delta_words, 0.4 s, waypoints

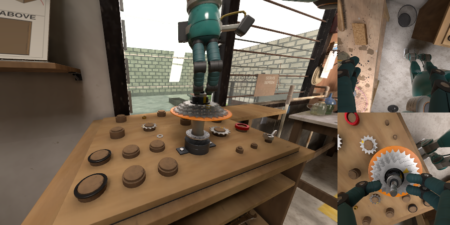R 70 28 256, 5 100 3, -13 4 -99, 42, tips 0 -30 130, 12 29 131, -12 29 130. L -419 -182 -101, 0 100 0, 87 0 50, 126, tips 0 75 145, 12 -74 147, -12 -74 147. Base. Head -30 16. Camera 179, 0 27 96, 100 0 0

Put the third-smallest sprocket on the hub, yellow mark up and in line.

R up 15 tipaway 0 open 1t500500500i500500500m500500500 L right 0 B500500500
